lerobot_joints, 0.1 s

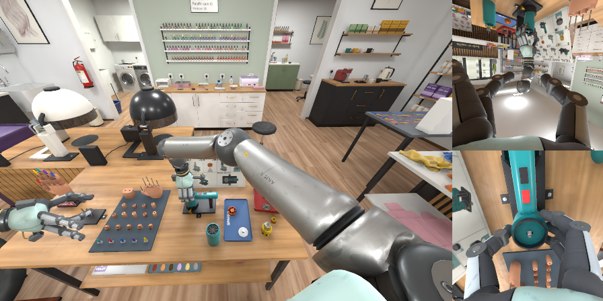R joints 93 -5 -127 46 -69 27 -13, 646 -61 106, -4 -7 -100, -92 40 1, 50, tips 0 -32 144, 23 27 146, 0 36 147, -23 29 146. L joints 81 71 -92 88 -31 55 -38, 583 266 294, 17 -93 -34, 98 17 0, 44, tips 0 31 145, 23 -101 131, 0 -30 147, -23 -101 131. Torso joints 767. Base. Head -24 36. Camera 135 -32 729, 74 -32 -59, -40 -92 0
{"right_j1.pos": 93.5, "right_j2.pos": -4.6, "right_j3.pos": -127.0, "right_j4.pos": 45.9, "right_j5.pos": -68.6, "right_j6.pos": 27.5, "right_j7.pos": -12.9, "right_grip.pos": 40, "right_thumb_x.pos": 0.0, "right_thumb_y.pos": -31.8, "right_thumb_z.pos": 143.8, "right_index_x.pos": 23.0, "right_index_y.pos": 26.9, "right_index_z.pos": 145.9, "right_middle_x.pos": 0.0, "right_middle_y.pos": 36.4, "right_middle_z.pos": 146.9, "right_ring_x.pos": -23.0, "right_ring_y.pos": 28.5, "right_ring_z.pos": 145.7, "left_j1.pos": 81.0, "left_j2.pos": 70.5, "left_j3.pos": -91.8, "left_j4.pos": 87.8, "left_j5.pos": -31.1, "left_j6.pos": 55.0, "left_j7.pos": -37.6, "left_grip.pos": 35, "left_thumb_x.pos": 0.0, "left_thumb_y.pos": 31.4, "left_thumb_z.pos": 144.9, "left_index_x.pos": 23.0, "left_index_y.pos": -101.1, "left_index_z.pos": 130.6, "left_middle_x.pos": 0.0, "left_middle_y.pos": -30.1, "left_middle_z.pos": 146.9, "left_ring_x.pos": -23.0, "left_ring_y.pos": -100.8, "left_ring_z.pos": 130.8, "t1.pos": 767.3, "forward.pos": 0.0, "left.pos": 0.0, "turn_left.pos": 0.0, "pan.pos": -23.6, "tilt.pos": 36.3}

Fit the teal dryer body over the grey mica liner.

{"right_j1.pos": 93.2, "right_j2.pos": -4.8, "right_j3.pos": -127.1, "right_j4.pos": 45.9, "right_j5.pos": -68.5, "right_j6.pos": 27.1, "right_j7.pos": -12.7, "right_grip.pos": 35, "right_thumb_x.pos": 0.0, "right_thumb_y.pos": -37.8, "right_thumb_z.pos": 148.8, "right_index_x.pos": 23.0, "right_index_y.pos": 64.9, "right_index_z.pos": 147.4, "right_middle_x.pos": 0.0, "right_middle_y.pos": 45.4, "right_middle_z.pos": 150.4, "right_ring_x.pos": -23.0, "right_ring_y.pos": 64.1, "right_ring_z.pos": 147.2, "left_j1.pos": 81.1, "left_j2.pos": 70.5, "left_j3.pos": -91.8, "left_j4.pos": 87.7, "left_j5.pos": -31.2, "left_j6.pos": 55.0, "left_j7.pos": -37.5, "left_grip.pos": 35, "left_thumb_x.pos": 0.0, "left_thumb_y.pos": 31.4, "left_thumb_z.pos": 145.0, "left_index_x.pos": 23.0, "left_index_y.pos": -103.3, "left_index_z.pos": 128.4, "left_middle_x.pos": 0.0, "left_middle_y.pos": -30.0, "left_middle_z.pos": 147.0, "left_ring_x.pos": -23.0, "left_ring_y.pos": -103.1, "left_ring_z.pos": 128.6, "t1.pos": 766.9, "forward.pos": -0.1, "left.pos": -0.1, "turn_left.pos": 0.0, "pan.pos": -23.5, "tilt.pos": 36.3}
